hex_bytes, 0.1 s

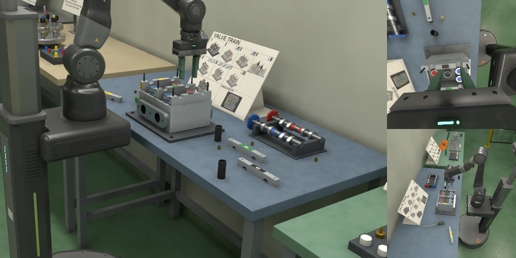R 7 476 1737, 0 100 1, -82 0 -57, 42. Base. Camera 695, 2 36 93, 100 -5 0

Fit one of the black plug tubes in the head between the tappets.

8EC7638708098128009E0800800800
